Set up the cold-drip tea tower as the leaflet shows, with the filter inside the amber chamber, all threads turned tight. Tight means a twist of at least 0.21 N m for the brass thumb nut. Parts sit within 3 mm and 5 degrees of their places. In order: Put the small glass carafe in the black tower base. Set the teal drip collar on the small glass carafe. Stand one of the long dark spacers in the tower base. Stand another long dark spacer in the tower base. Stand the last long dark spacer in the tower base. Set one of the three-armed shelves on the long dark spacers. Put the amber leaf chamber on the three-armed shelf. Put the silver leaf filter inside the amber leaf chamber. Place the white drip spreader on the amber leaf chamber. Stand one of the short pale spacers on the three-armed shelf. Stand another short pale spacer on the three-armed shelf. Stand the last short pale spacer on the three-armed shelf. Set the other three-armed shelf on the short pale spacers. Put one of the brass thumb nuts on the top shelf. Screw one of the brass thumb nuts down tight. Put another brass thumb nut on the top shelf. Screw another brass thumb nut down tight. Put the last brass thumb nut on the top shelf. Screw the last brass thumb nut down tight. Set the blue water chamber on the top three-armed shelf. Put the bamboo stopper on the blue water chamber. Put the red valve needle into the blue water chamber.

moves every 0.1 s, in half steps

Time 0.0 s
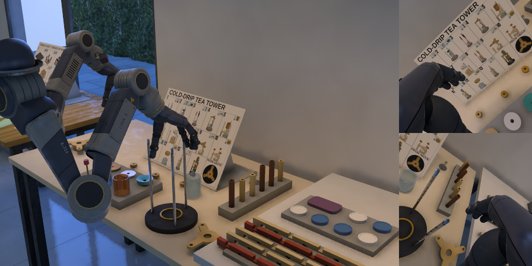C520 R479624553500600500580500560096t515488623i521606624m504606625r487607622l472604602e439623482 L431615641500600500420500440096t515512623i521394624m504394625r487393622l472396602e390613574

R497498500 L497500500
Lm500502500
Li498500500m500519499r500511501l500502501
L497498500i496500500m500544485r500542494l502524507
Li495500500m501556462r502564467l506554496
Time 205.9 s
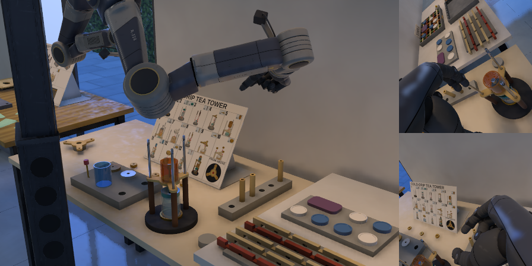C520 R529575536437564544558500582013t515527624i516567625m506543574r490540566l479539559e474565486 L459611602500600499421500562074t515498624i524409626m506408626r490460566l479461559e385578668

L460586560500488500500
L459584561500488500500
L460584560501488498500
L460584560501488498500
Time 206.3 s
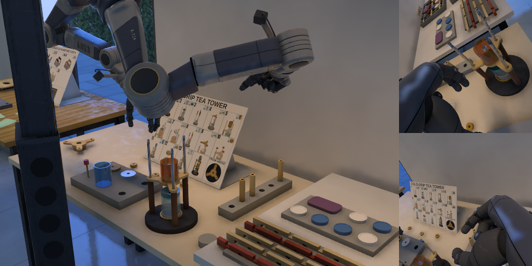C520 R529575536437564544558500582013t515527624i516567625m506543574r490540566l479539559e474564486 L451630615500600500416500554074t515498624i524409626m506408626r490460566l479461559e371562677

L458584559500488500500
L461584558498488499500
L461584558498490499500
L460584560500490500500
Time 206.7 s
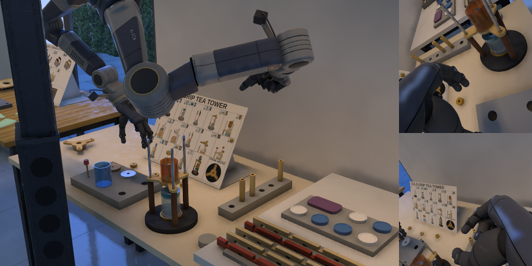C520 R529575536437564544558500582013t515527624i516567625m506543574r490540566l479539559e474564486 L442649628500600499412501547074t515498624i524409626m506408626r490460566l479461559e365556678

L460584560503490500500
L462584557501490498500
R496498499 L466580552500492500500
L474570540500494500500
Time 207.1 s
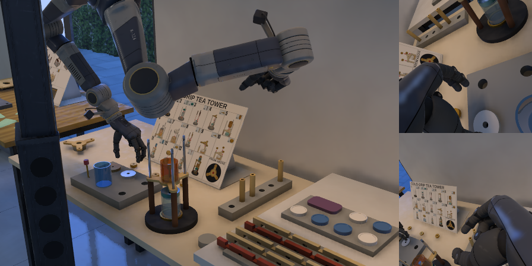C520 R529575536437564544558500582013t515527624i516567625m506543574r490540566l479539559e474564486 L435667640500600499409500541074t515498624i524409626m506408626r490460566l479461559e366558676

L481558526500496500500
L489532512
hold
L498500499
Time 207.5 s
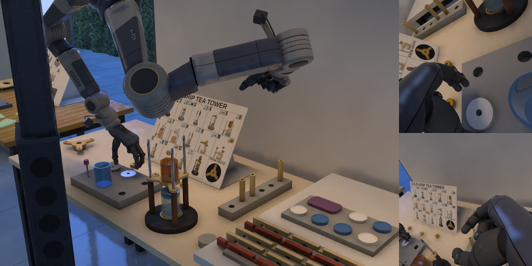C520 R529575536437564544558500582013t515527624i516567625m506543574r490540566l479539559e474565486 L433673642500600499408500540074t515498624i524409626m506408626r490460566l479461559e368561675

hold
L498502499
L499516502
L500530503
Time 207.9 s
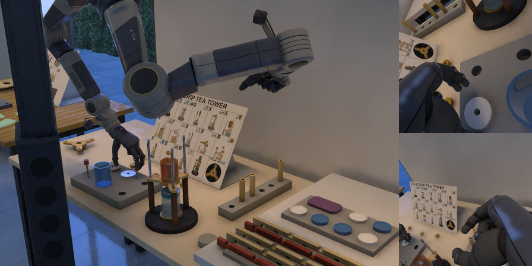C520 R529575536437564544558500582013t515527624i516567625m506543574r490540566l479539559e474565486 L433675642500600500408500540074t515498624i524409626m506408626r490460566l479461559e368562675

L500532503
L499530502
L497526500
L498520499
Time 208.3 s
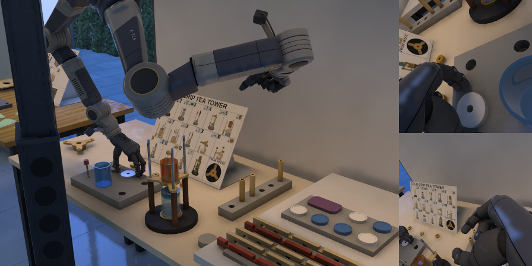C520 R529575536437564544558500582013t515527624i516567625m506543574r490540566l479539559e474565486 L433681642500600499408500540074t515498624i524409626m506408626r490460566l479461559e372566673

L498510499
hold
hold
L497502500t500492500i500508500m500508500
L497504500502500501500t500488500i500511500m500512500
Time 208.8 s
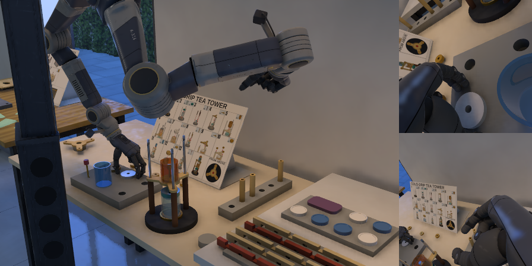C520 R529575536437564544558500582013t515527624i516567625m506543574r490540566l479539559e474565486 L434682642501600499408501540072t515496624i524411626m506410625r490460566l479461559e372567673

L496504502t500488500i500511500m500512500
Lt500489500i500511500m500512500
Lt500489500i500510500m500510500
Lt500490500i500505500m500505500
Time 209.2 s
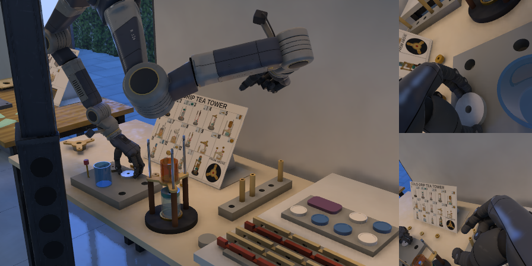C520 R529575536437564544558500582013t515527624i516567625m506543574r490540566l479539559e474565486 L434682642500600500408500540048t515487625i524423626m506424625r490460566l479461559e372567672

Lt500502500m500499500
Lt500496499i499503499m500502499r500500499
Lt500491499i499506499m500505499r500500497l500499498
Lt501485498i499508499m500508498l501500497
Lr500500497l501499497
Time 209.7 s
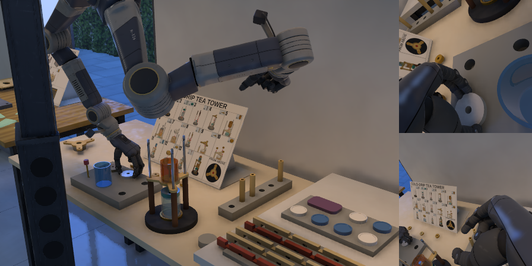C520 R529575536437564544558500582013t515527624i516567625m506543574r490540566l479539559e474565486 L434682642500600500408500540046t515486624i524425625m506426625r490460563l479461557e372567672

Lt501484498i499508499m500507498r500500497l501499497
Lm500508498r500500497
Lr500500497l500500498
Lr500500497l500500498
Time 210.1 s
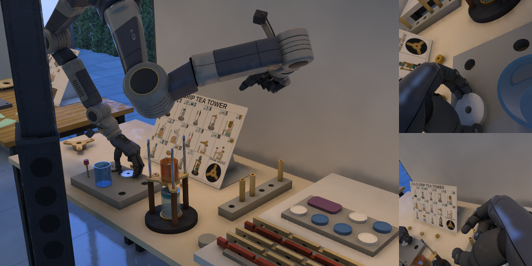C520 R529575536437564544558500582013t515527624i516567625m506543574r490540566l479539559e474565486 L434682642500600500408500540045t515486624i524425625m506426625r491460560l479460554e372567672

hold
Lr500499498l500499498
hold
hold
Lr499499498l500499499
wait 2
L496476502500498500500i500508499r500498499
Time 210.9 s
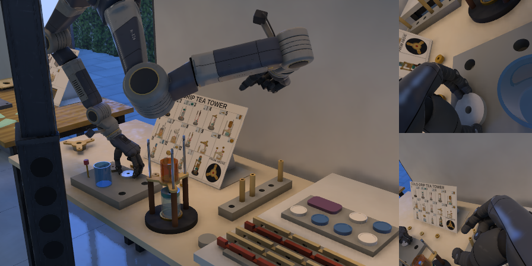C520 R529575536437564544558500582013t515527624i516567625m506543574r490540566l479539559e474565486 L434682642500600500408500540045t515486624i524425625m506426625r490458556l478458551e372567672

L497446500
L506418495500494500500
L516402487500490500500
L528400481501490498500
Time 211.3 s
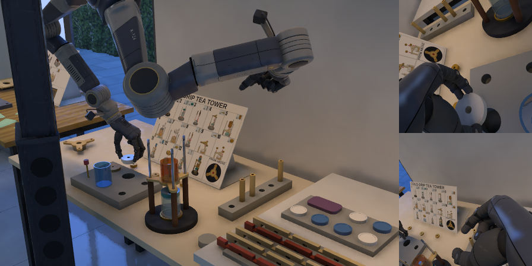C520 R529575536437564544558500582013t515527624i516567625m506543574r490540566l479539559e474565486 L436663640500600500406500534045t515486624i524426626m506426625r490457556l478458551e364558674

L539404473501490498500
L546408469500488500500
L550412467499486502500
L552414466500486500500
